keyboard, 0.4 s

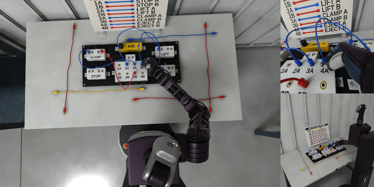R 8 1198 315, -73 66 14, 22 3 97, 3, tips 17 27 105, 14 47 105, 6 38 53, -9 36 46, -19 36 42. Base. Camera 2113, -1 99 11, 100 1 0

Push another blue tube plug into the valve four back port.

> f3 s1 x3 thumb 0 0 -1
